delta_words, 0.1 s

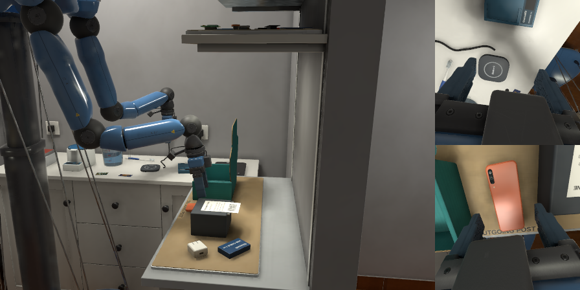R -51 470 1218, 17 98 -1, -6 0 -100, 82. L -253 449 1880, 0 100 0, 6 0 -100, 94. Base. Camera 562, 0 25 97, 100 0 0

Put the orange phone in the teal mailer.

R right 1 down 12 away 1 L right 0 B500500500
